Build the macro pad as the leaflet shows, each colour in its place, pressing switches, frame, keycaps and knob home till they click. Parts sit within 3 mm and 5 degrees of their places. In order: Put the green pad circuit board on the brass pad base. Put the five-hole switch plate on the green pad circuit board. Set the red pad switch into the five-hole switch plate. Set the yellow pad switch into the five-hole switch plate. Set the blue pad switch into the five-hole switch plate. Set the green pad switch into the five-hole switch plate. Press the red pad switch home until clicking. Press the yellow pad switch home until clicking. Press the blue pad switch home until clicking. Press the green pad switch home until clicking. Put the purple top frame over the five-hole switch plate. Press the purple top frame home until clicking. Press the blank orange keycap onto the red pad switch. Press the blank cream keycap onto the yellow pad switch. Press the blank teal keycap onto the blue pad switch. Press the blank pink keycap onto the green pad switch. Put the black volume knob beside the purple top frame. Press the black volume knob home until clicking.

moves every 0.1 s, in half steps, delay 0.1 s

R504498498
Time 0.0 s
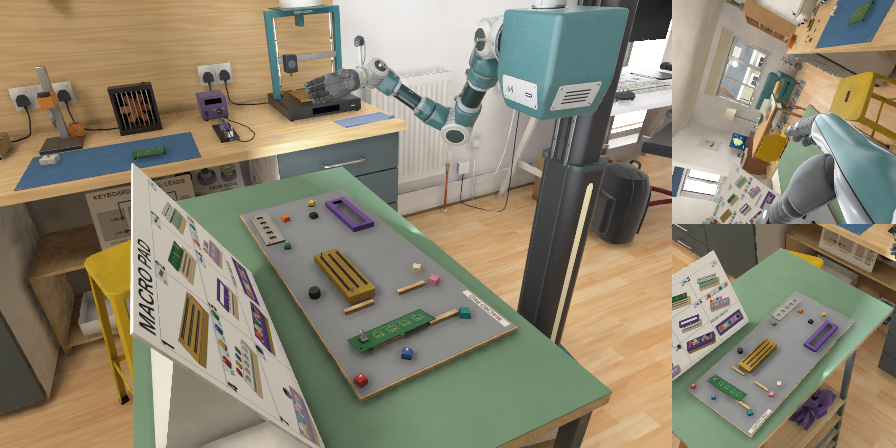C529 R490563562482485403404524514096t515488623i521606624m504606625r487607622l472604602e592611600

B502504505
B509515517
B517530534
B523542547
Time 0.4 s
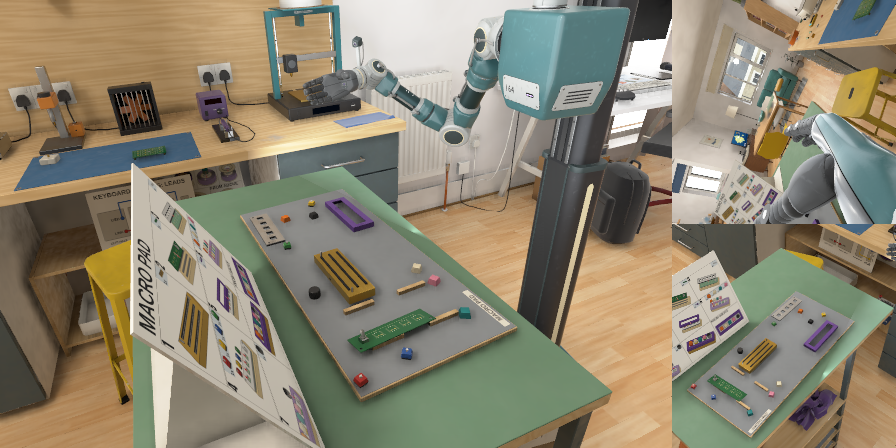C529 R487563551487485402403524509096t515488623i521606624m504606625r487607622l472604602e586611592

R496500487 B525549554
B525548553
B521541546
B515529533
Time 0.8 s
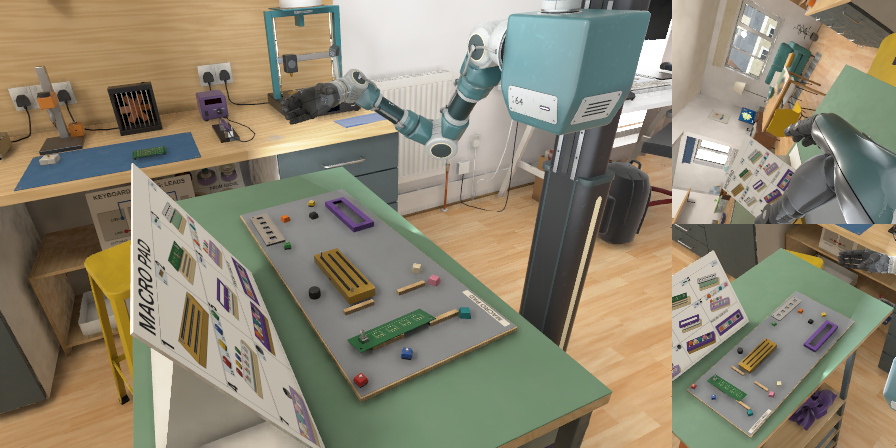C529 R478563505502486401403525494096t515488623i521606624m504606625r487607622l472604602e570611563

B507514516
hold
hold
hold
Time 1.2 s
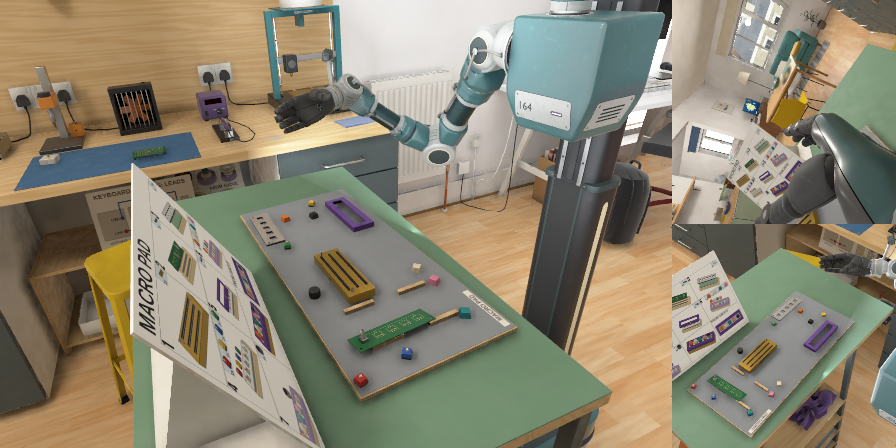C529 R478563499505485401403524492096t515488623i521606624m504606625r487607622l472604602e569611558

hold
hold
hold
hold
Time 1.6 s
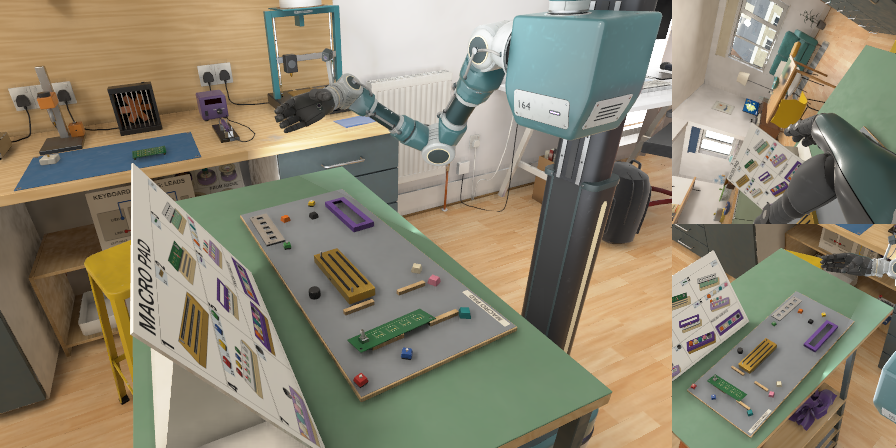C529 R478563498505485401403525492096t515488623i521606624m504606625r487607622l472604602e568611558

hold
hold
Ri498500500m500487500r500495501
Ri496500500m500461491r500472499l501485506
Ri495500500m501444468r501440477l505454502
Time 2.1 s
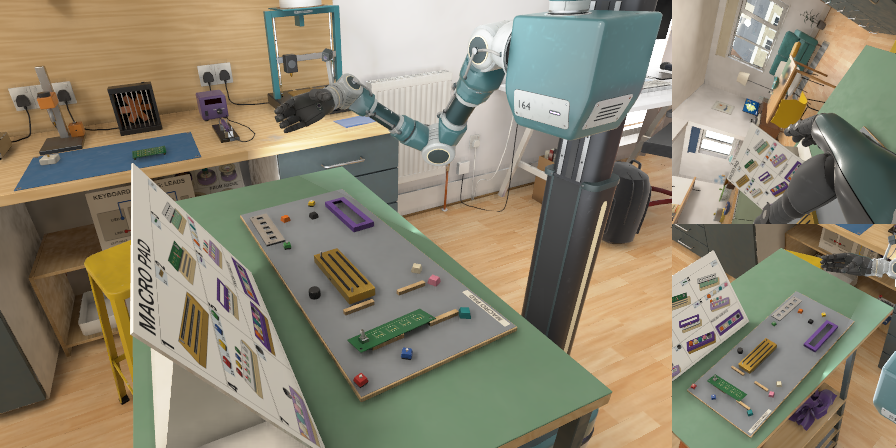C529 R478563498505485401403525492096t515488623i520606624m504597625r487603622l472604603e568611558

R504498498m502455454r502443452l507438477
Ri498500500m502479461r505469448l506455454
Rr502494470l504484459
Rr500499493l500499480
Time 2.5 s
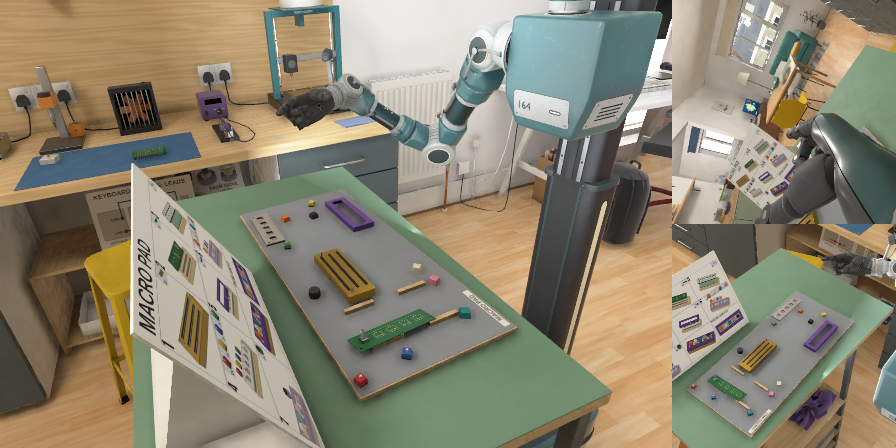C529 R478563498505485401403525492071t515488623i516605624m506544577r490540571l478538572e568611558

Rr500500498l501500497
Rr500500498l501500497
R504494494497498499500l501501498
R507488488492496497500
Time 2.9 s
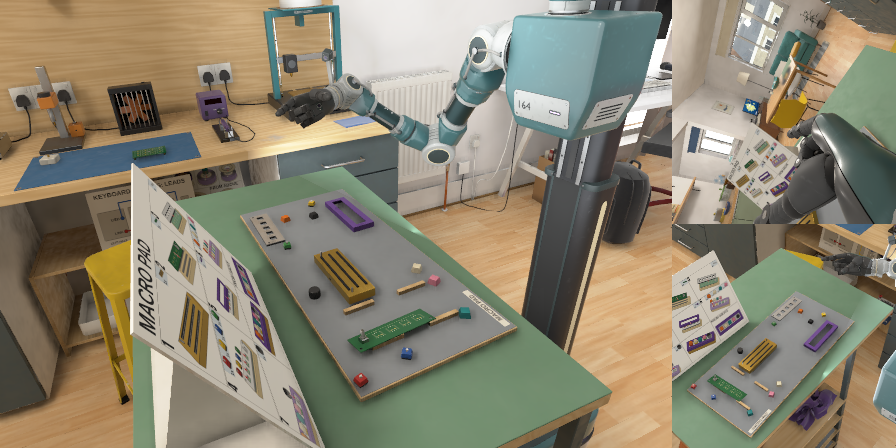C529 R478563498505485401404525491072t515488623i515606624m506544575r490540567l479539560e568611558

R511482477485492492500e495496503
R517474467480488487500e493494508
R521468461476482483500e488492508
R525460455469478477500e487494504
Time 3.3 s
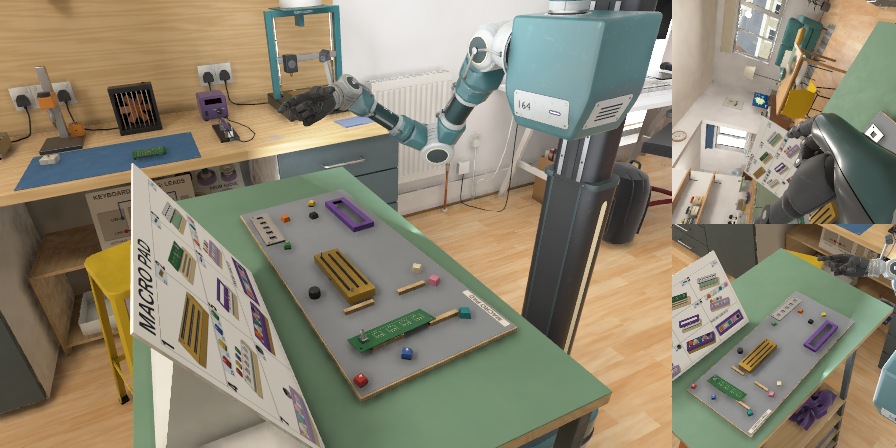C529 R481557492511471405407531479072t515488623i515606624m506544575r490540567l479539560e566610559

R528456449464474471500e484492503
R534452446460470464500e482492504
R536452445456466455500e481490507
R536454445456460446500e479488508
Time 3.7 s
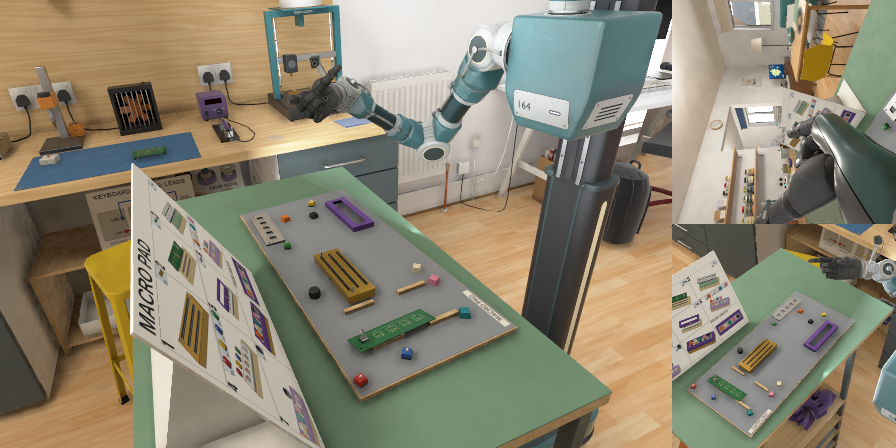C529 R487547482518441421425544450072t515488623i515606624m506544575r490540567l479539560e563608560

R535456443456456437500e477486507
R531462445456452428500e476486505
R525472446457450421500e476486505
R518480445460448413500e474486501
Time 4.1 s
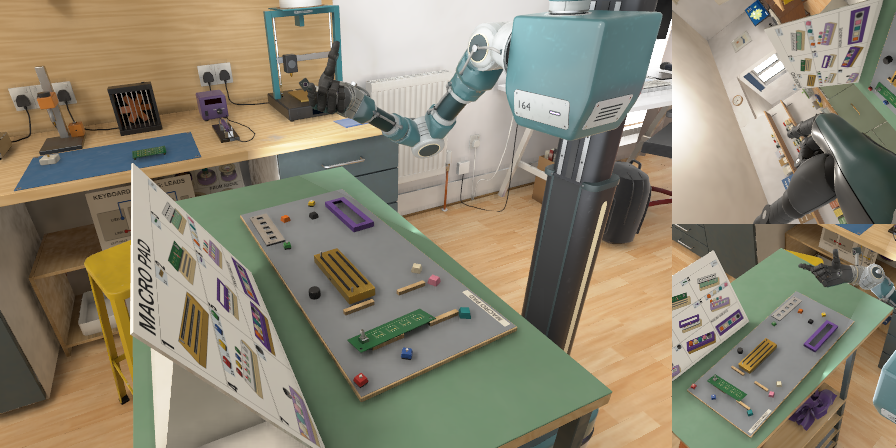C529 R492538471500414449474549417072t515488623i515606624m506544575r490540567l479539560e557605561

R510488442462448407500e470486499
R499498438465448404500e465486492
R488506435468450402500e461488483
R479512428471454403500e456490473
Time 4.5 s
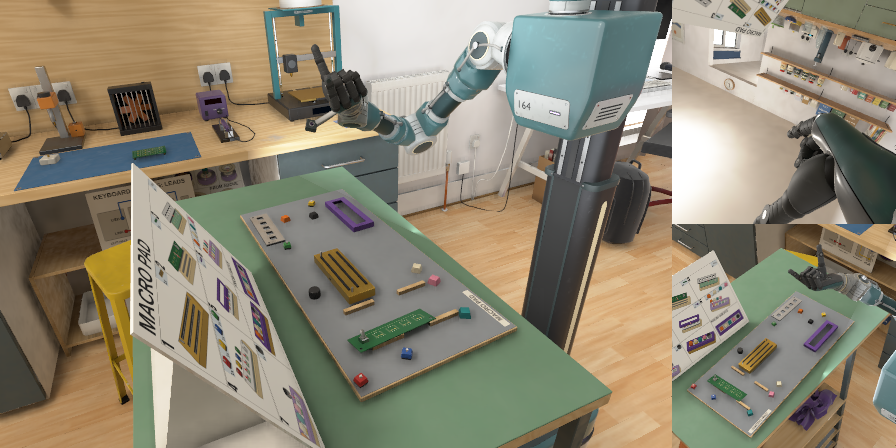C529 R490537459454419464535521409072t515488623i515606624m506544575r490540567l479539560e550602559

R474516419474458406500e449490463
R471520407481460409500e442486454
R476522396490462414500e436482446
R489526385496464418500
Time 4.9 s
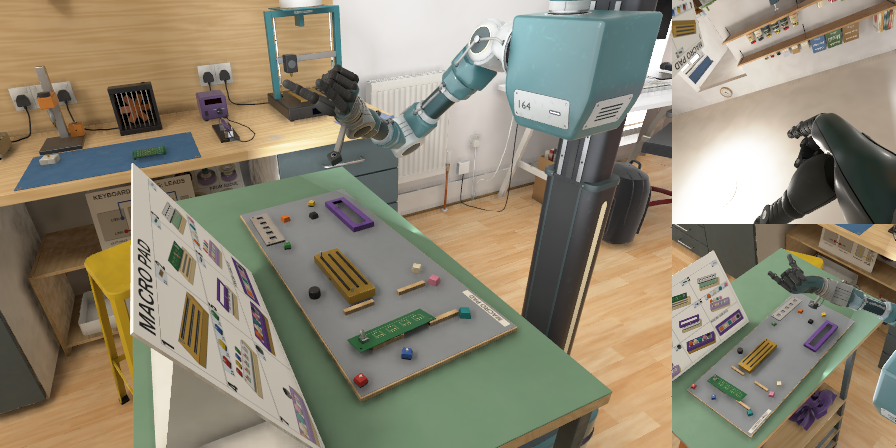C529 R482543439422456455559475423072t515488623i515606624m506544575r490540567l479539560e538600548

R505528378504464420500e432468437
R523534373513462425500e431456436
R542540375522460430500e432448437
R559544383529462435500
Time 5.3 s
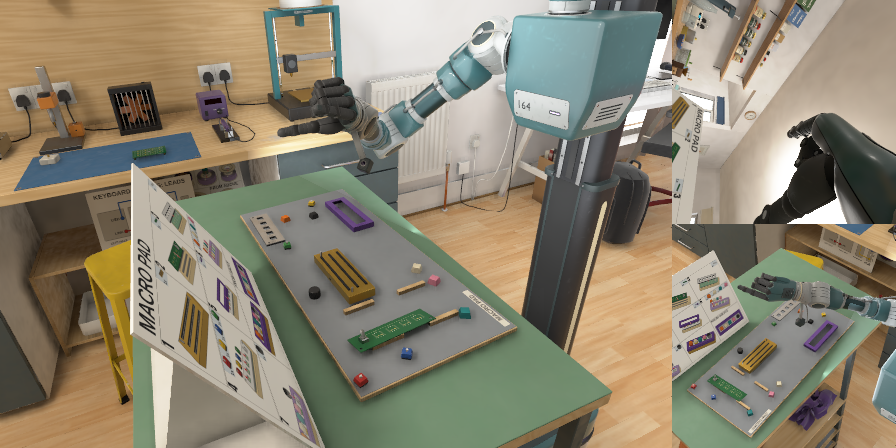C529 R486553412426505433555447435072t515488623i515606624m506544575r490540567l479539560e525593534

R572546396535464439500
R582548412540466445500e447430446
R587550431545468450500e452428447
R588550448547472455500e459426451
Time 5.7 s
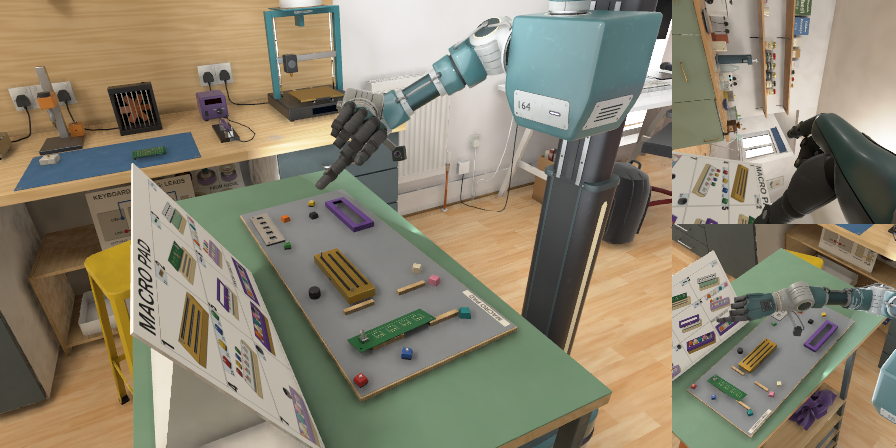C529 R504565393456551426549444433072t515488623i515606624m506544575r490540567l479539560e514580521

R584548466548476461500e464426457
R578544482548478466500e470426457
R569540496548482470500e475430463
R561532506546484476500e482436467
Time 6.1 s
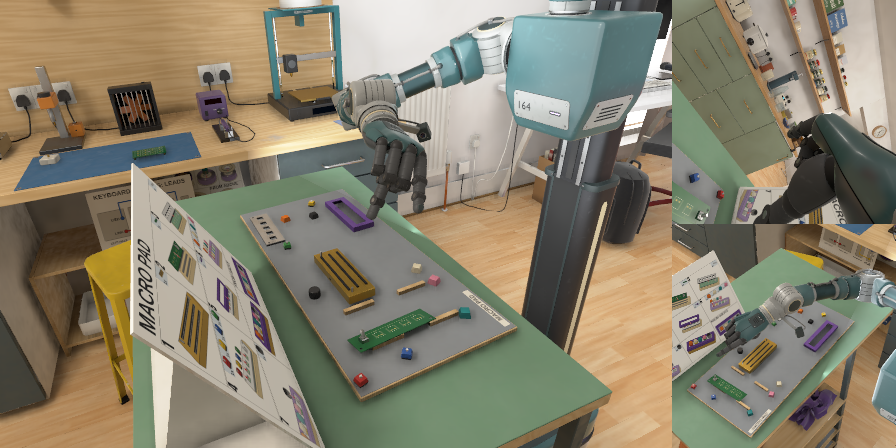C529 R521576389484582445547457423072t515488623i515606624m506544575r490540567l479539560e507565513

R553528512543488479500e486440471
R545524516540490481500e490444474
R536518518535494485500e493452477
R529512519530496488500e496462482
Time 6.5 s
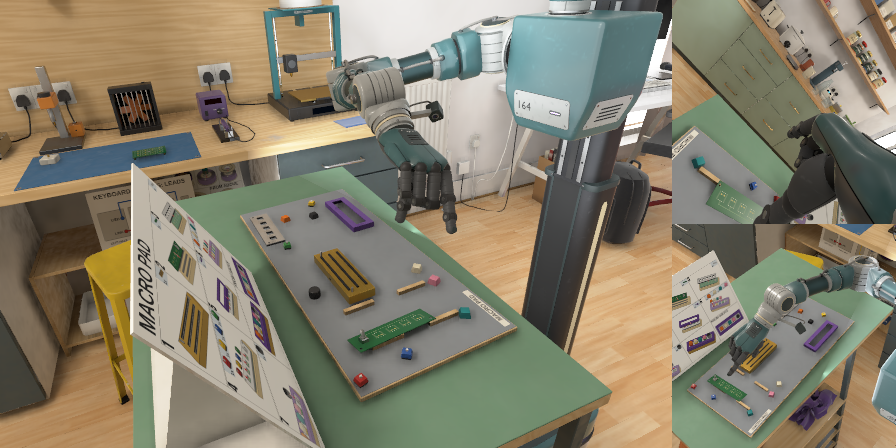C529 R530582394499595470548474416072t515488623i515606624m506544575r490540567l479539560e505553507

R524510517524496490500e498466481
R519506515521496492500e497470490
R512504512515498495500e499478489
R508502507510500497500
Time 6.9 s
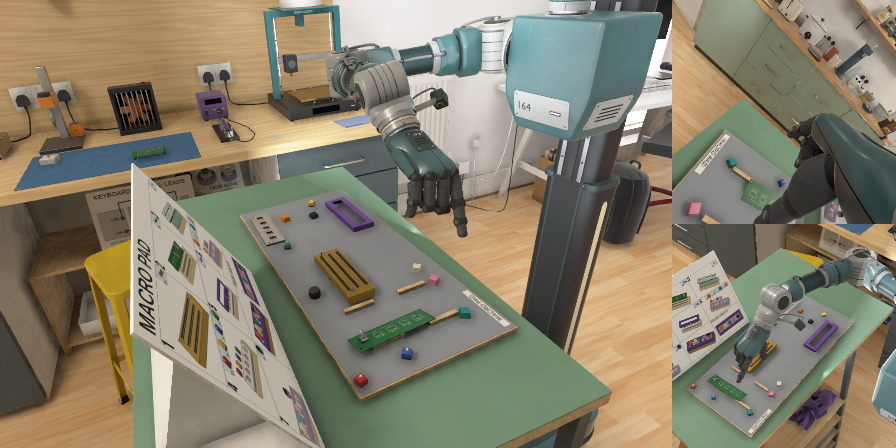C529 R534584398505599485549484414072t515488623i515606624m506544575r490540567l479539560e504546505

hold
R504500500
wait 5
R506500499
hold
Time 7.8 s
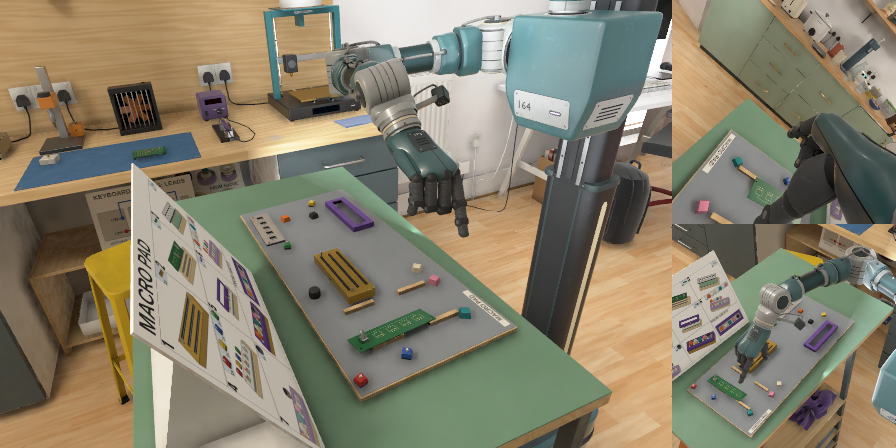C529 R535584398505599487549486414072t515488623i515606624m506544575r490540567l479539560e504546504

hold
hold
R494516492t500503501i500497501
R484536481t500509502i500492502
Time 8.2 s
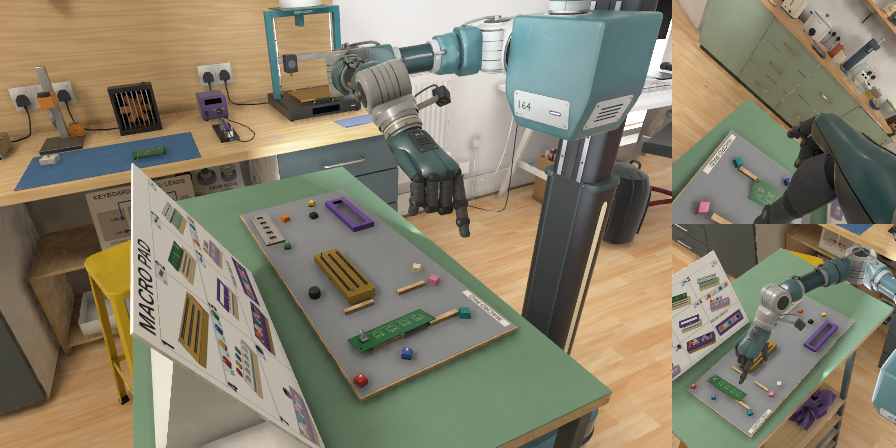C529 R534585398505599487549486414071t515488623i515605624m506544575r490540567l479539560e505546504

R472562469502500499500t500511501i500489501
R461576461t500512500i500488499
R456584459t500509497i500489493
R455580457t500509492i500488486e518540458
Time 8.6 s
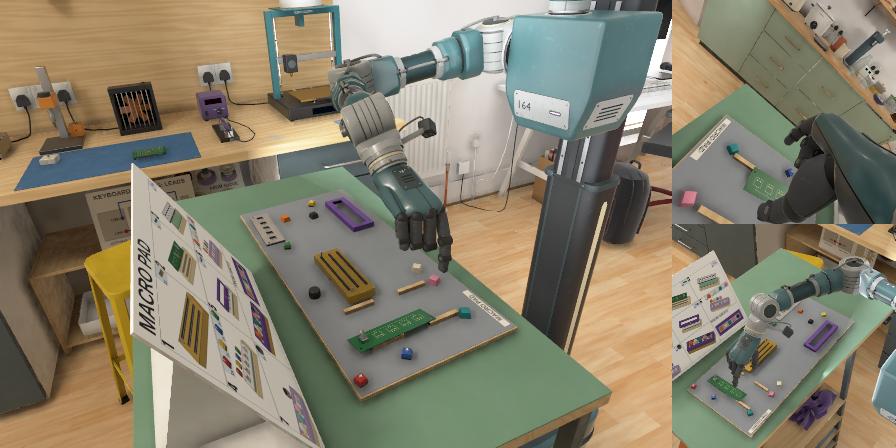C529 R526600390506599488549486414048t515503624i515588623m506544575r490540567l479539560e507556497

R455570457t500512484i500490484
R457556456t501510485i500497492
R462538463t500504492i500498496
R470522470t499501499i500498499
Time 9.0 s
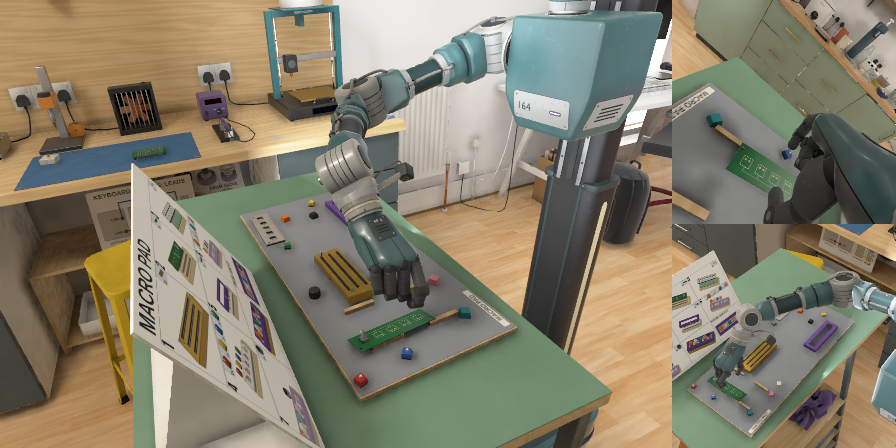C529 R517613382506599488549486414031t516516608i516579609m506544575r490540567l479539560e512562488

R483508484t499505500i501493497m500500498r500501498l500500498
Rt500502499i500499500m500500499r500500499l500500499
Rt501500498i500502500
Rm500500501r500500501l500500501
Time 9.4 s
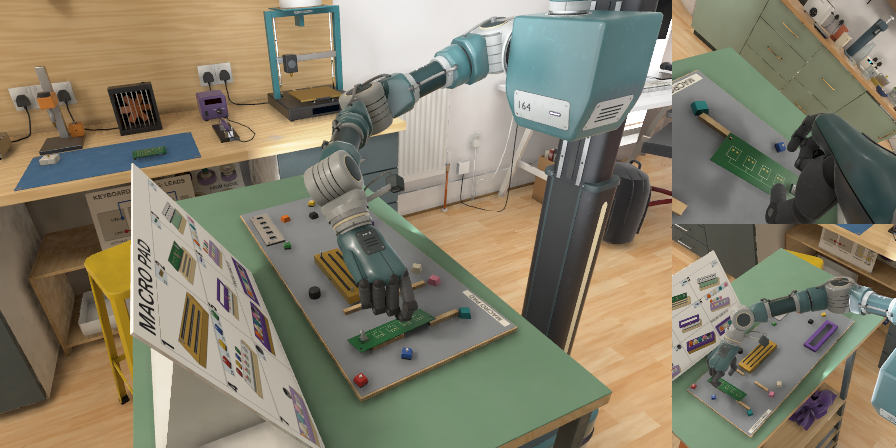C529 R514614380506599487549486414027t516518607i516577608m506544573r490540565l479539559e513563485

R502500499
Rt500499500
R504508498
R502522495
R501534493
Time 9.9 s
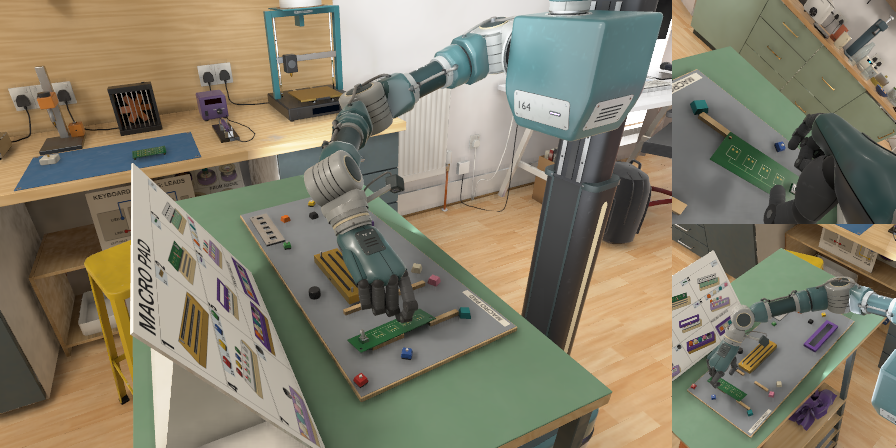C529 R514615379506599487549486414030t516516607i516578608m506544574r490540566l479539560e514564484

R501538493
R502536495
R503528496
R504518498
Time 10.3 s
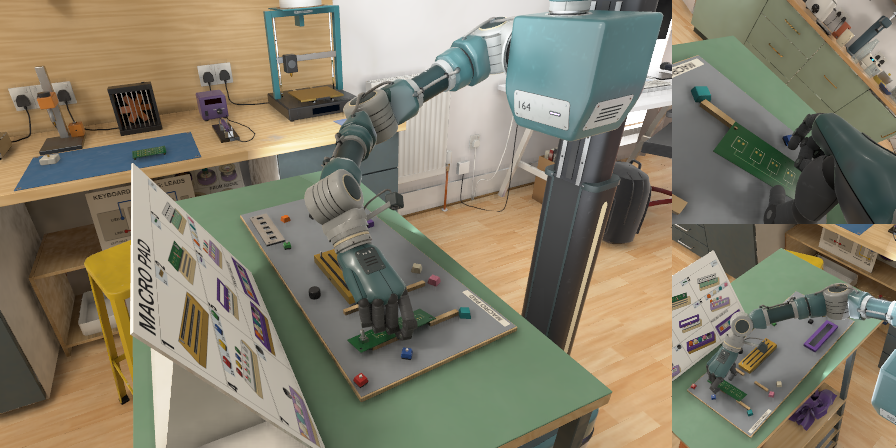C529 R514623378506599487549486414030t516516607i516578608m506544574r490540566l479539560e516568482

hold
hold
Rt500502500i500497500
Rt500505500i500495500
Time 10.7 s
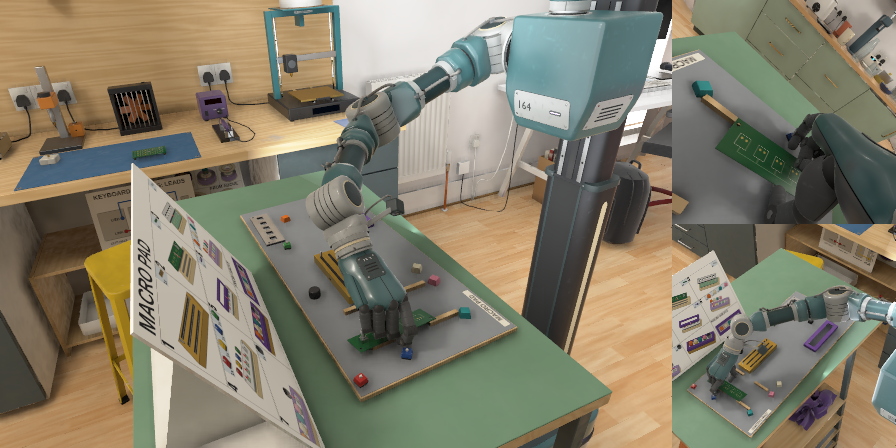C529 R514624378505599487549486414029t516516607i516578608m506544574r490540566l479539560e516568482

hold
Rt501506500i501495500
Ri501495500
Rt500502500i500498500
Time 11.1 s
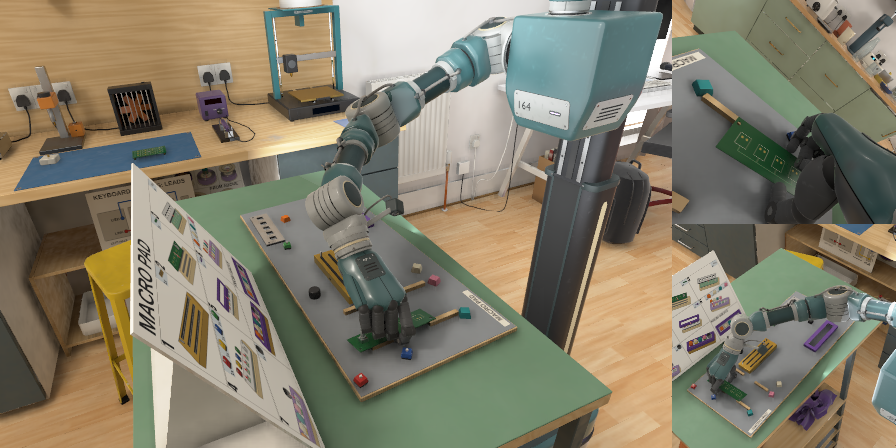C529 R514624378505599487549486414023t516519607i517572608m506544574r490540566l479539560e516568482

Rt500501499i500498499m500500499r500500499l500500499
Rt500503499i500497498m500500497r500500497l500500497
hold
Rt500504499i500496499m500500497r500500497l501500497
Rm500500497r500500497l501501498
Rm500500497l501501498
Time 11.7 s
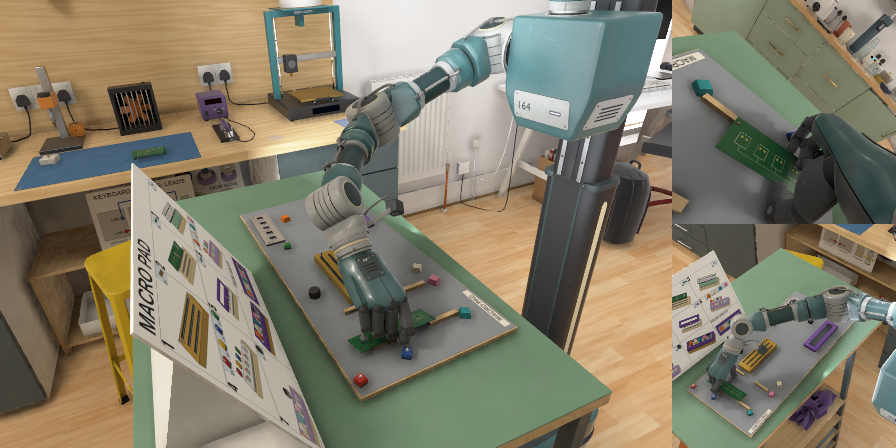C529 R514624378505599487549486414023t516520606i517572607m506544569r491540561l479540555e516568482

Rm500500497r500500497l500500498
hold
R504498498m500500497r499501498l500501498
R504492498
R502482499
R503474501m500501499r500501499e494484501
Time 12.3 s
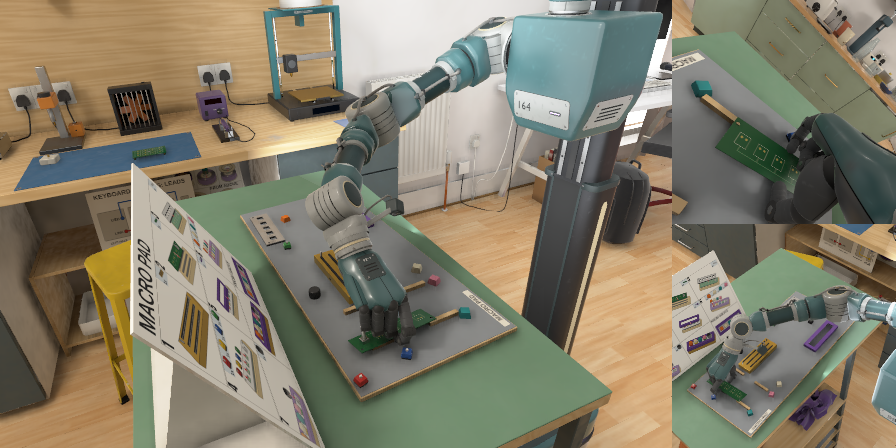C529 R514623378506599487549486414022t516520607i517572607m507544565r490541559l479541553e516568482

R503464501e490476503
R502456504500504500500
R496452511503512501500
R493454519503522501500
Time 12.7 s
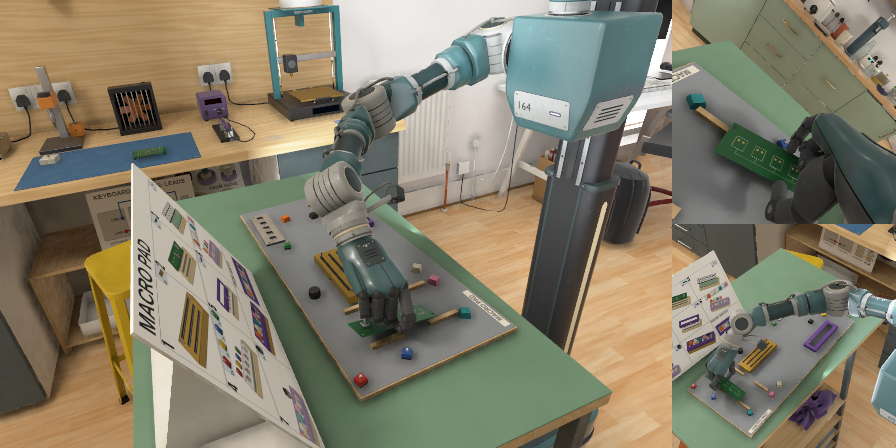C529 R514616378505599487547486413022t516521606i517572607m506545565r490542558l479541553e513562484

R490470529503530501500
R487488533503536501500
R486498536503540501500
R487496533502540499500e482466542
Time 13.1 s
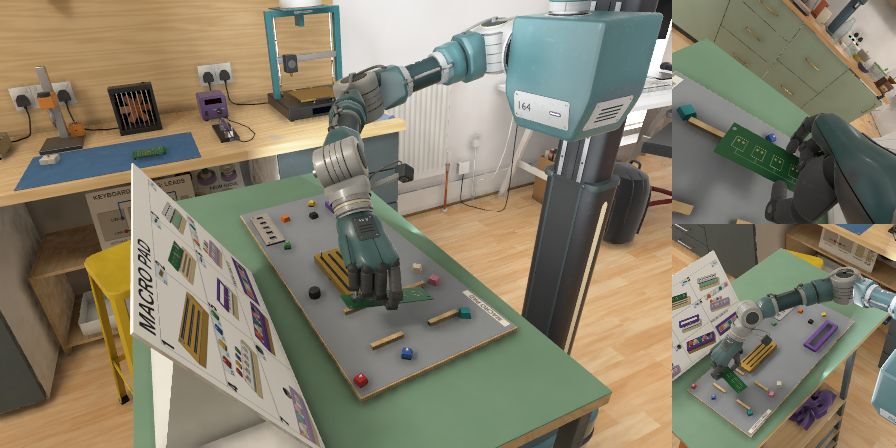C529 R511611384502599489526489404022t516521606i517572607m506545565r490542558l479541553e508556495

R487496533502540499500e486468540
R485496534504540500500e490474534
R485498534504540500500e492478529
R485498534504540498500e493484528
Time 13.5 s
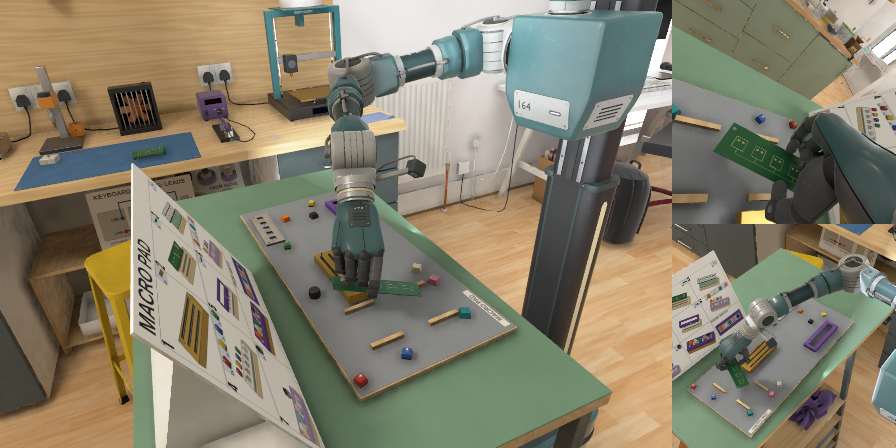C529 R507610392499600491497491400022t516521606i517572607m506545565r490542558l479541553e505550502

R487496533504540498500e496496524
R485498534504540498500e498504523
R487498533502540499500e498502519
R485498534504540498500
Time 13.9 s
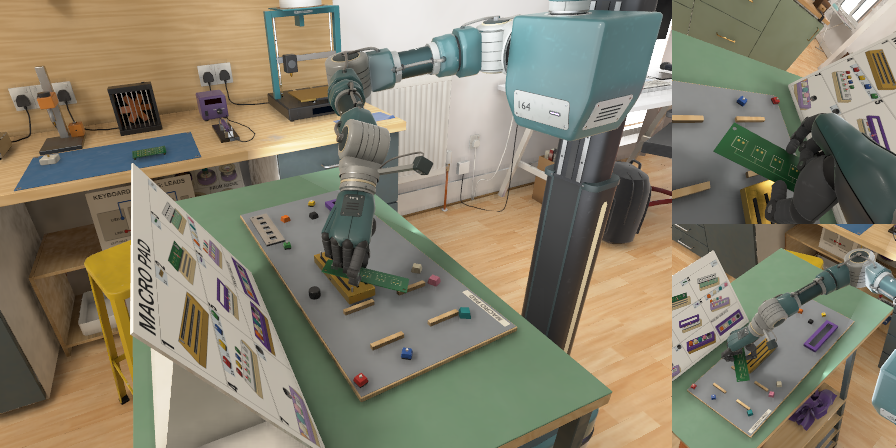C529 R503610399498600494468494405022t516521606i517572607m506545565r490542558l479541553e504550508

R487496533504538498500
R485496534504540498500
R485498534504540498500
R484498532504540498500
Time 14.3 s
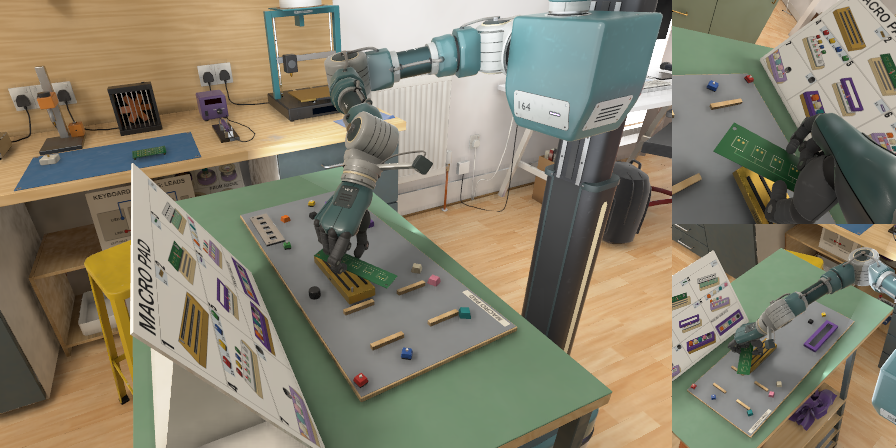C529 R500609407498600497442496418022t516521606i517572607m506545565r490542558l479541553e504550511

R483498535502538499500
R482500537502538499500
R481506543504538498500e500498509
R481512543503538496500
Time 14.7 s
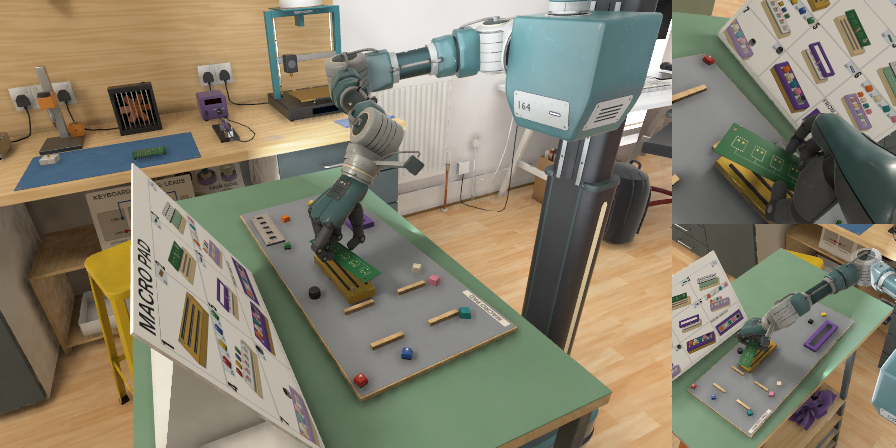C529 R495609415499600499422498438022t516521606i517572607m506545565r490542558l479541553e504551514

R482512537501530497500
R489510528502522499500
R495504513
hold
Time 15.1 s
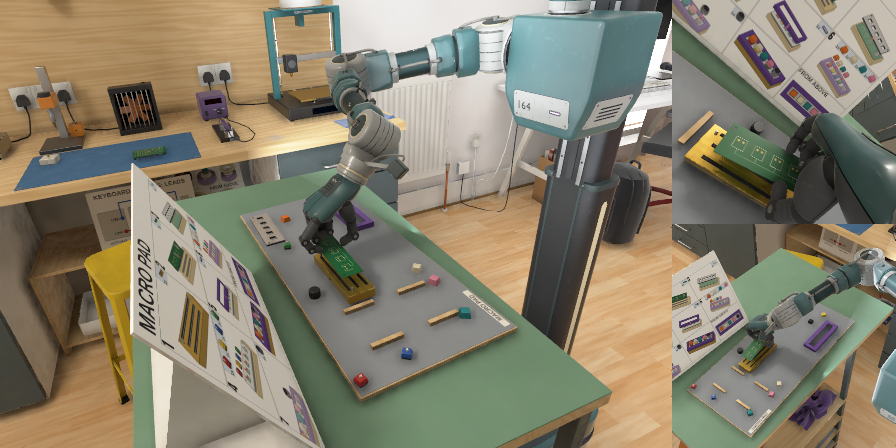C529 R492612422500600500411500455022t516521606i517572607m506545565r490542558l479541553e504552516

R504500498500500500500
hold
hold
R505502497497500499500
R510506493493502495500
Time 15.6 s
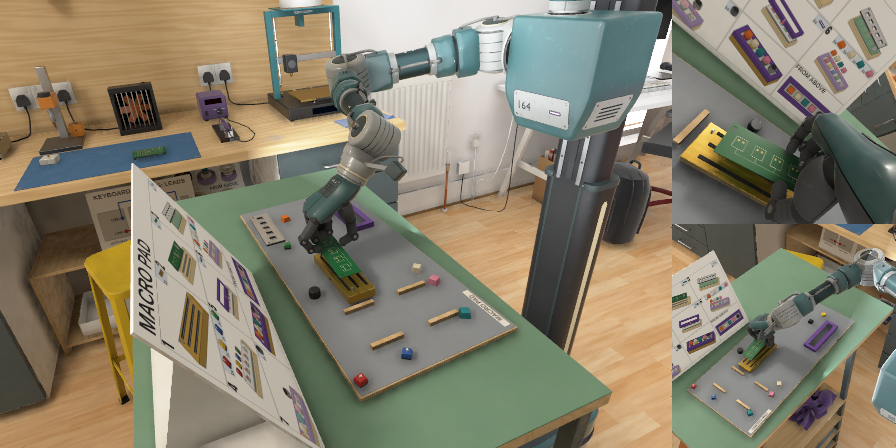C529 R492612422500600500411500455022t516521606i517572607m506545565r490542558l479541553e504552516

R515512490488502493500
R519516489485502492500
R517514489486502494500
R514510491488500494500
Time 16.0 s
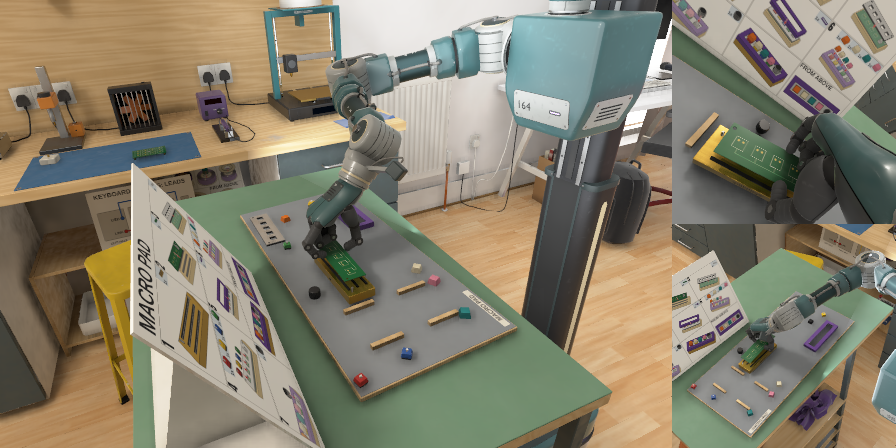C529 R495615420506599491410501456022t516521606i517572607m506545565r490542558l479541553e505556518

R509512496
R505512497
R502510499
R502508499
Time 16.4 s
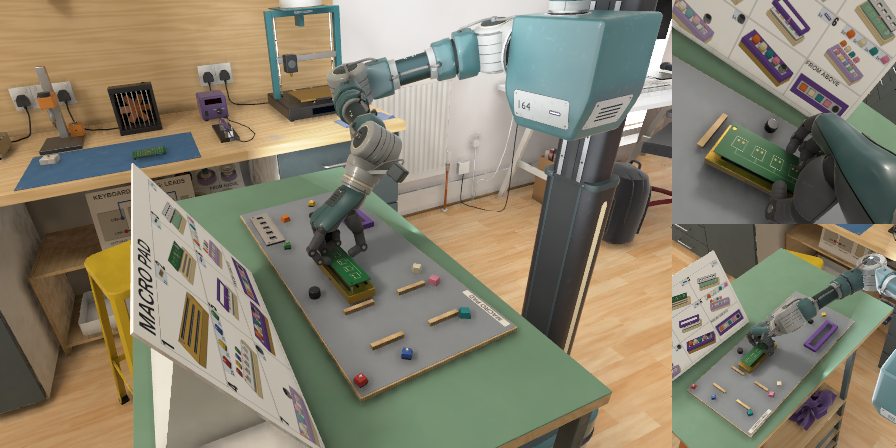C529 R496617419507599488410501456022t516521606i517572607m506545565r490542558l479541553e506558519

R502506499
R504506498
R504504498
R504506500
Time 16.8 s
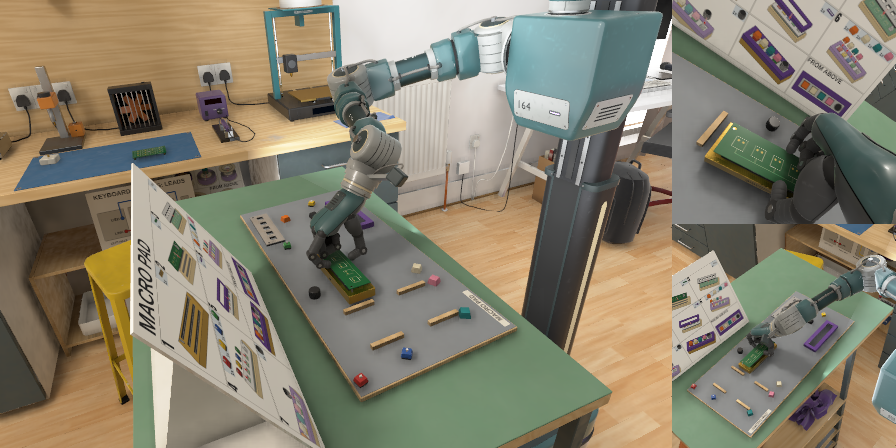C529 R496619419508599488410501456022t516521606i517572607m506545565r490542558l479541553e506559518

R503506501
R502506499
hold
hold
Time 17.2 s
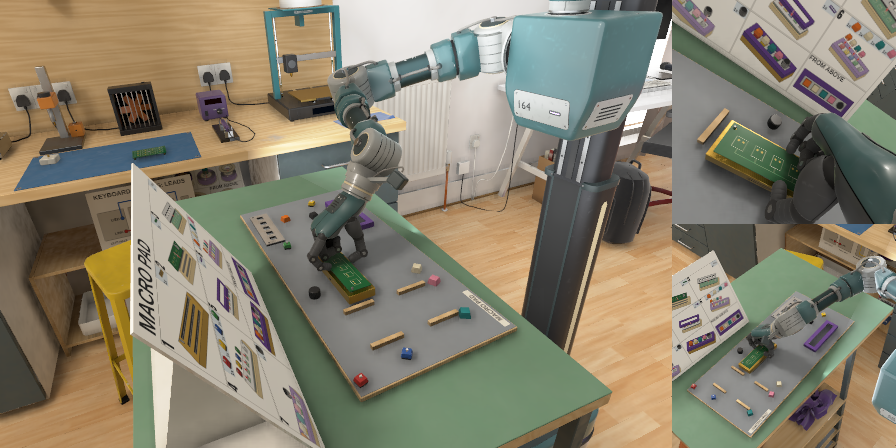C529 R496620419507599488410501456022t516521606i517572607m506545565r490542558l479541553e506560518

Rt500502499i501497499
Rt500501500i500499500
R502498499t500499500i500501500
Rt500498500
Rt499497500i499502500
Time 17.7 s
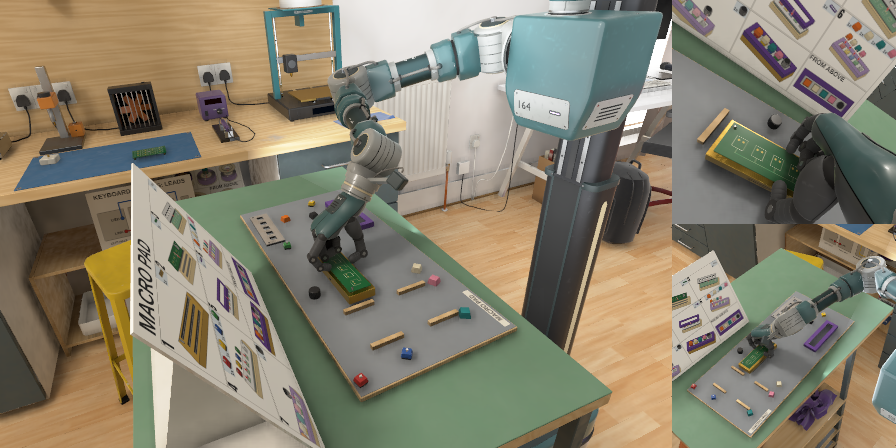C529 R496620419508599488410501456023t516520606i517572608m506545565r490542558l479541553e506560518

Rt499497500i499503500
Rt499497501i499505500
R503492501m500499504r500500502l500499502e497490499
R500476504m500500506l501498503
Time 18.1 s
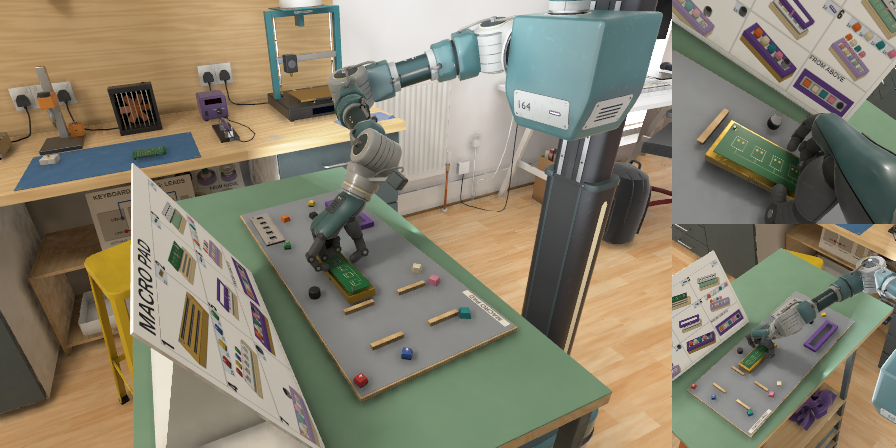C529 R496619419508599488410501456029t515517607i516577608m506544566r490542558l479541553e506559518

R492462511t501499500i500501500m500499507r500497504l501497503
R469470537503502501500m500500505r500498504l501498503
R444486563506502504500m500500503l500500502
R431498578508500503500m500500502r500500502l500500501e504480564
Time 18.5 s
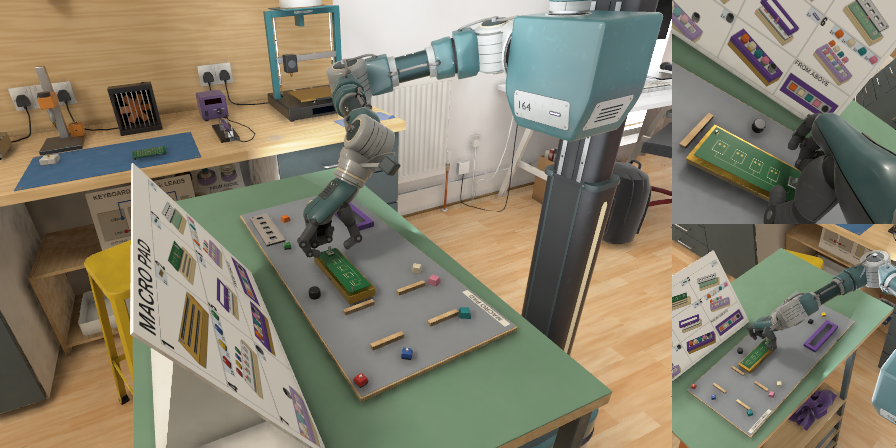C529 R489614426506599490410501457030t516516607i516578608m506544573r490539563l479538557e505555526

R427500580508500503500r500500502l500500501e507478565
R429502579506500504500l500500502e510482562
R430500576507500505500
R431500578507500505500r500501501l500501501
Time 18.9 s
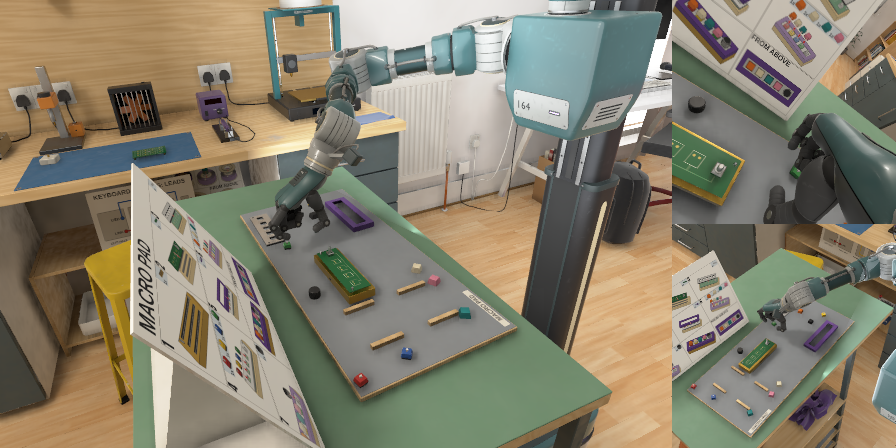C529 R473614443504600495410501457030t516516607i516578608m506544574r490539565l479538559e507551538

R432502575506500504500
R436510571506502504500
R444516563506502504500e509492529
R459520549e506496517
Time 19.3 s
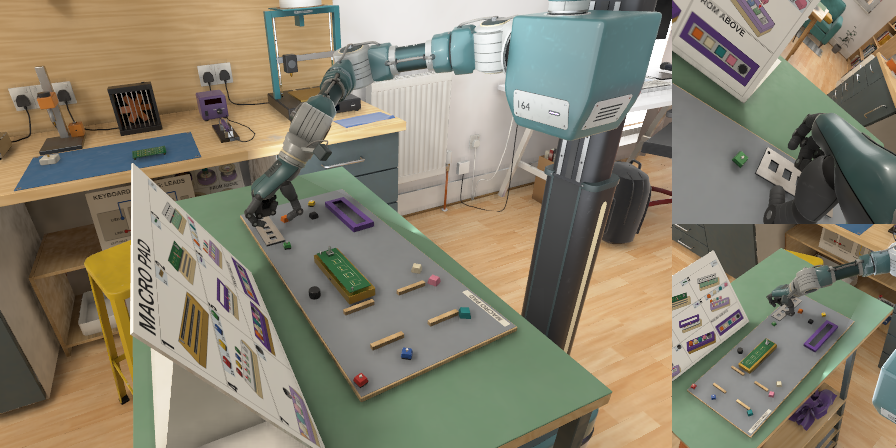C529 R459617459501600499410501457030t516516607i516578608m506544574r490540566l478539559e510550546

R470518534504500503500
R486512518
hold
hold
